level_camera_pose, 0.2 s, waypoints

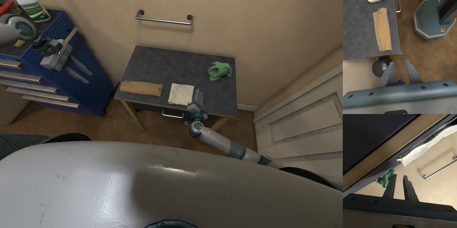R 173 660 445, 17 15 97, -70 -67 23, 23. L -431 510 438, 26 97 4, -15 8 -99, 39. Base. Camera 1471, 0 91 41, 100 0 0
R543665361517515597430433523023 L392627360526597504485508401039 B500500500

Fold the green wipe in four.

R549661362518525595442424530026
